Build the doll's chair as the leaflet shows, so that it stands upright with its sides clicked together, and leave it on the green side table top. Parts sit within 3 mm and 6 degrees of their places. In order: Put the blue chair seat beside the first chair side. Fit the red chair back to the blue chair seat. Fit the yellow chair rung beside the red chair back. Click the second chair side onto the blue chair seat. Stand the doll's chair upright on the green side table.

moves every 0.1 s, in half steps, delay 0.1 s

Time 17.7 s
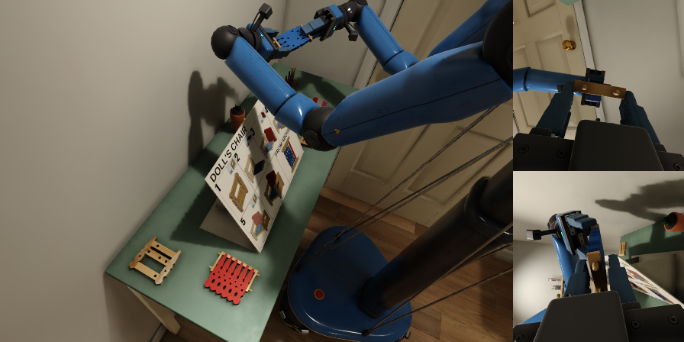C552 R542613474419514444490592537019e632624443 L526614463566533568442464573059e544611369

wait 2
L500500500502500501515
hold
L500500500500500500500
hold
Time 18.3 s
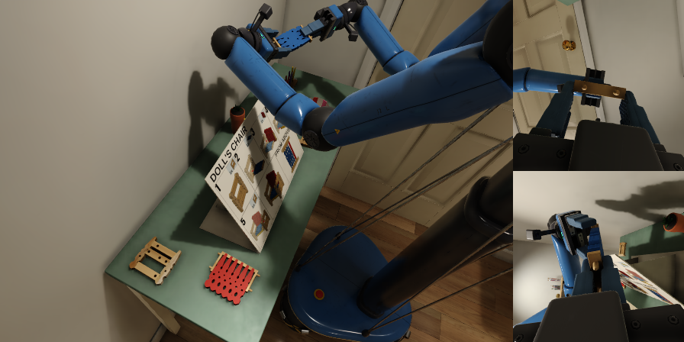C552 R542613475419514444490592538013e632624443 L526614463566533568443463573059e544611369

hold
hold
L498498496
L484490481
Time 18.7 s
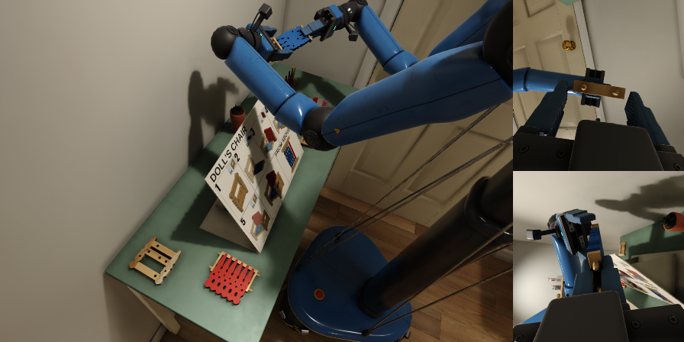C552 R542613475419514444490592537013e632624443 L526614463566533568443464573074e544611369

R501502498500500497500 L466484465502500501500
R499516492496502482500 L453492453505502511500
R497534483492506464500 L443508443508502523500
R498552476486510448500 L432528433510502537500
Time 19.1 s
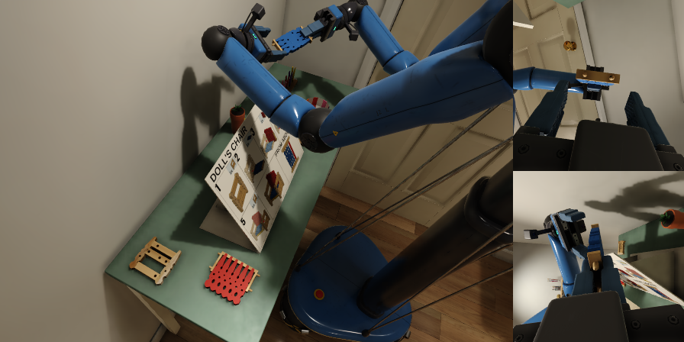C552 R542615474419519444496593536013e632624442 L519612456565534568444460573074e541611367

R500566473483516435500 L425542423511504550500
R503572472484522431500 L424548417508504553500
R506574475486526431500 L427548414505504551500
R510574473488532432500 L431548412500506544500
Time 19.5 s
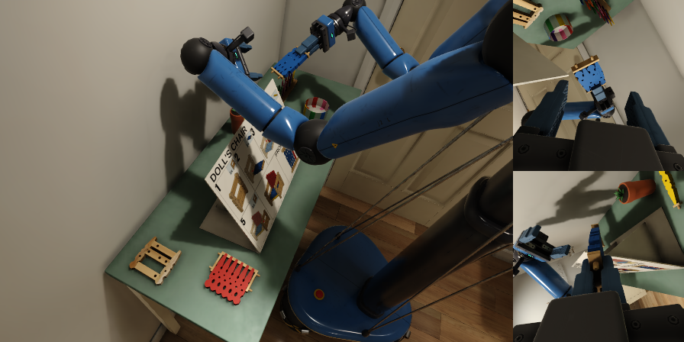C552 R541629469428548449543588523013e632625439 L503621440552549570464439570074e539613359

R514572471490536433500 L433548412496506539500
R519574467494540434500 L436546408494504535500
R523572465497542436500 L439544403490504530500
R531570461505544439500 L444544400488502526500
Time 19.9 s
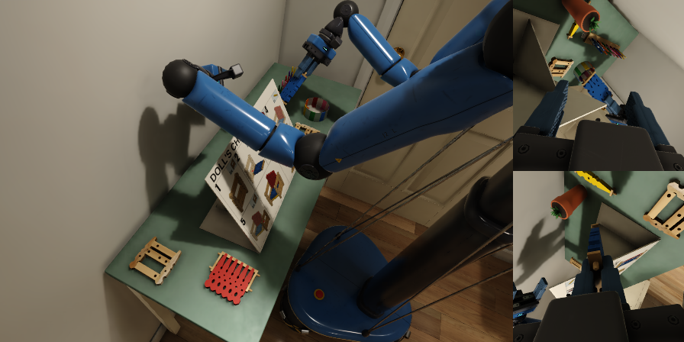C552 R544646462450577462584554499013e631625434 L488631420537564567487432572074e538614351

R538568456512544439500 L448544398486500522500
R543562455523542442500 L452542396485498517500
R544554458529536450500 L456540394483496513500
R536540467527526463500 L463542391482494511500
